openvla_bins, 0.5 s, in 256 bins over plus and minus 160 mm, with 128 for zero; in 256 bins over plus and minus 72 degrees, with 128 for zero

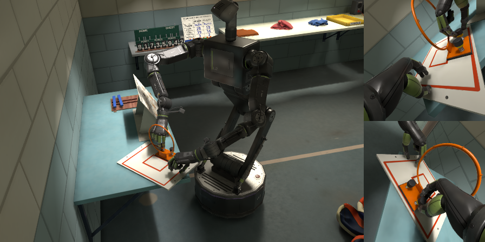R -104 125 1682, -3 88 48, -17 47 -87, 20, tips 15 29 125, 24 65 126, 7 65 126, -10 40 66, -22 39 59. L -26 241 1535, -35 79 50, 93 35 10, 30, tips 15 -24 124, 24 -69 125, 6 -70 125, -10 -40 66, -22 -39 59. Base. Camera 1724, -6 -86 -51

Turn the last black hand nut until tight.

128 128 127 125 211 174 2 130 141 124 126 122 126 127 121 125 128 128 126 129 128 126 128 128 128 128 128 128 115 128 128 128 128 128 128 128 128 128 128 128 128 128 128 128 128 128 128
